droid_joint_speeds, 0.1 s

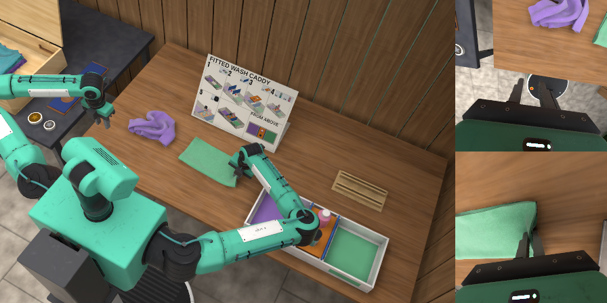R joints 77 45 -95 97 86 -68 56, 593 -198 16, 1 20 -98, -7 -98 -20, 8. L joints 118 70 -109 130 103 -90 59, 421 310 236, -1 -1 -100, 0 -100 1, 32. Torso joints 616. Base. Camera -264 -488 1562, 51 21 -84, 46 -89 6

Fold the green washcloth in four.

[0.13, -0.11, 0.04, 0.09, -0.02, -0.18, 0.20, 0.95, 0.00, 0.01, 0.00, 0.00, 0.00, 0.00, -0.01, 0.71, 0.000, 0.000, 0.000, 0.00]
